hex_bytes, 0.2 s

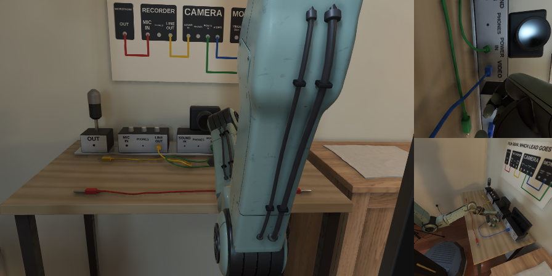R 162 331 882, 71 64 29, -30 -11 95, 13, tips 22 34 128, 23 79 130, 8 53 89, -13 48 79. Base. Camera 1163, 1 30 95, 100 -3 0

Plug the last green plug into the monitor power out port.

7FC8028067FB7FB7F3E23800800800800800800800800800800800800800800800
